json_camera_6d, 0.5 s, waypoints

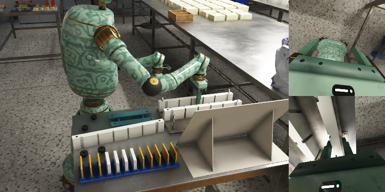R 271 19 1441, -1 88 47, -24 -46 85, 33. L 81 -46 1802, -1 88 47, 25 46 -85, 110. Base. Camera 1545, 1 -88 -47
{"right": {"position": [0.271, 0.019, 1.441], "rotation": [-0.971, 0.108, -0.213, -0.239, -0.461, 0.855], "gripper": 0.033}, "left": {"position": [0.081, -0.046, 1.802], "rotation": [0.969, -0.111, 0.221, 0.247, 0.458, -0.854], "gripper": 0.110}, "base": [0.000, 0.000, 0.000]}

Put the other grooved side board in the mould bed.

{"right": {"position": [0.271, -0.007, 1.427], "rotation": [-0.971, 0.106, -0.214, -0.239, -0.461, 0.855], "gripper": 0.033}, "left": {"position": [0.080, -0.046, 1.802], "rotation": [0.969, -0.111, 0.221, 0.247, 0.458, -0.854], "gripper": 0.110}, "base": [0.000, 0.000, 0.000]}
